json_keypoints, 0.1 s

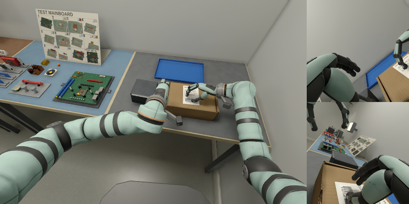R 541 -133 99, -6 58 -81, 58 68 44, 23, tips 10 21 104, 18 57 106, 3 57 106. L 482 -13 179, 51 -15 -85, -86 4 -52, 60, tips 12 -3 105, 18 -76 105, 3 -76 105. Base. Camera 120 6 607, 60 5 -80, 7 -100 -1
{"right": {"points": [549.2, -202.0, 196.8, 528.9, -147.2, 89.8, 553.9, -117.9, 108.6], "thumb": [10.4, 21.4, 103.8], "index": [17.9, 57.0, 105.5], "middle": [3.4, 56.5, 105.6]}, "left": {"points": [421.6, 5.0, 281.3, 448.1, -11.5, 158.8, 516.3, -14.9, 200.0], "thumb": [12.5, -3.4, 104.7], "index": [17.6, -75.7, 105.2], "middle": [3.3, -75.6, 105.2]}, "base": [0.0, 0.0, 0.000]}

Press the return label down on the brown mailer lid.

{"right": {"points": [545.0, -202.7, 192.9, 517.7, -154.7, 81.8, 554.9, -111.2, 109.6], "thumb": [11.4, 1.4, 104.8], "index": [17.9, 61.0, 105.5], "middle": [3.4, 60.5, 105.6]}, "left": {"points": [420.1, 37.2, 294.9, 446.2, 21.6, 172.0, 515.4, 18.1, 213.8], "thumb": [12.6, -2.5, 104.6], "index": [17.6, -76.2, 105.1], "middle": [3.3, -76.2, 105.1]}, "base": [0.0, -0.1, 0.000]}
